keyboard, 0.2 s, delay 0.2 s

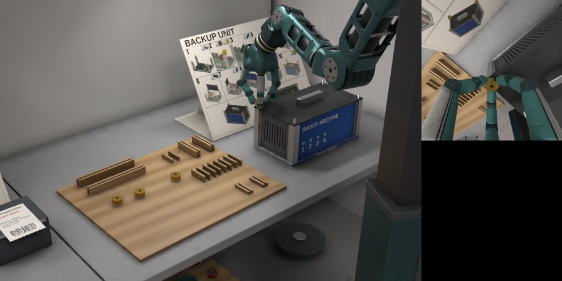R 126 673 1518, 0 100 -1, 85 -1 -53, 21, tips 0 -19 151, 16 9 151, -16 9 151. Base. Camera 816, 0 46 89, 100 1 0

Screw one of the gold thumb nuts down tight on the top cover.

> d1 q23
